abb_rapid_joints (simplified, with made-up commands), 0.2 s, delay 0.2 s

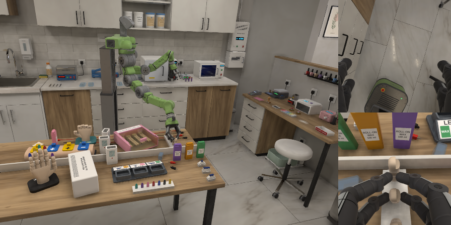R joints 49 16 40 34 -8 -63 144, 458 -754 71, 14 -68 -72, -98 -21 0, 4, tips 18 -10 145, 18 10 144, -18 15 146, -18 -15 146. L joints 12 -12 90 50 122 148 -133, 541 282 261, 27 2 -96, 45 -89 10, 126, tips 18 74 147, 18 -74 147, -18 -74 147, -18 74 147. Torso joints 741. Base. Camera 301 -2139 836, 7 92 -38, 100 -6 5
T_ROB_R: MoveAbsJ [48.6,16.4,40.4,34.3,-7.9,-63.0,144.5], v10, fine, tool0;
T_ROB_R: g_MoveTo 3.8;
T_ROB_R: Set_thumb [18.4,-10.1,145.0];
T_ROB_R: Set_index [18.4,9.7,144.2];
T_ROB_R: Set_middle [-18.4,15.0,146.4];
T_ROB_R: Set_ring [-18.4,-15.0,146.5];
T_ROB_L: MoveAbsJ [11.6,-11.7,89.8,50.1,121.8,148.1,-133.4], v10, fine, tool0;
T_ROB_L: g_MoveTo 126.1;
T_ROB_L: Set_thumb [18.4,74.0,146.6];
T_ROB_L: Set_index [18.4,-74.1,146.5];
T_ROB_L: Set_middle [-18.4,-74.1,146.5];
T_ROB_L: Set_ring [-18.4,74.1,146.5];
Set_torso [741.1];
Set_base [0.0,0.0,0.0];

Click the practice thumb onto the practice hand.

T_ROB_R: MoveAbsJ [48.5,15.6,42.3,35.0,-6.8,-65.1,144.3], v40, fine, tool0;
T_ROB_R: g_MoveTo 0.0;
T_ROB_R: Set_thumb [18.4,-8.2,144.3];
T_ROB_R: Set_index [18.4,6.6,143.2];
T_ROB_R: Set_middle [-18.4,6.3,143.2];
T_ROB_R: Set_ring [-18.4,-5.8,143.2];
Set_base [0.0,-0.2,0.0];
